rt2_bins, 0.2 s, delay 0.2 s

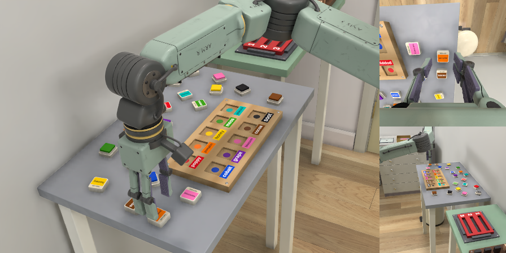R 734 103 57, 0 0 -100, 41 91 0, 49. Camera 540 672 624, 17 -80 -57, -99 -15 -8

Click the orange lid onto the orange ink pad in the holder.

0 128 128 119 128 128 127 206
